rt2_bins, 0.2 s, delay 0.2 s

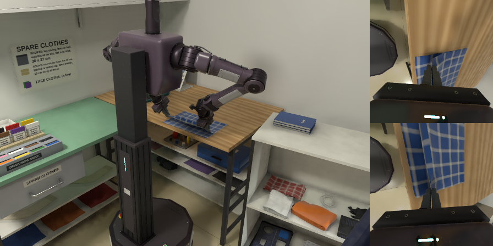R 334 -151 852, 50 14 -86, 87 0 50, 3. L 318 155 852, 49 -13 -86, 87 0 50, 2. Base. Camera -1006 -1069 1661, 70 57 -43, 64 -77 2

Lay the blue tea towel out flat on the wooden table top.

0 127 128 124 128 126 128 241 127 128 125 128 125 128 255 128 128 128
